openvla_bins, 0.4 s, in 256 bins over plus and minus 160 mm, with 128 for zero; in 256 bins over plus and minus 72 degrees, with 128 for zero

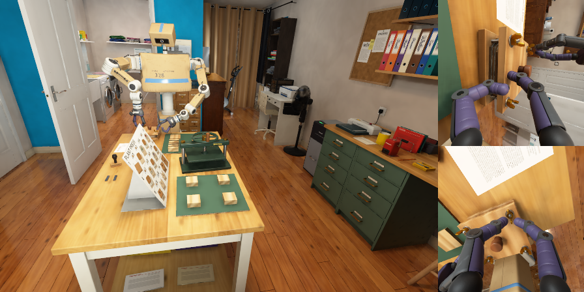R -601 -143 1600, -5 91 41, -94 -18 29, 9, tips 0 -13 146, 0 13 147. L -482 -137 1678, -87 48 -13, -36 -78 -51, 0, tips 0 1 147, 0 -11 108. Base. Camera 1464, 5 -91 -41

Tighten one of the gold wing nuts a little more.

128 131 128 128 131 129 20 128 128 128 128 128 128 128 128 128 128 128 128 0 128 127 127 128 128 128 128 128 128
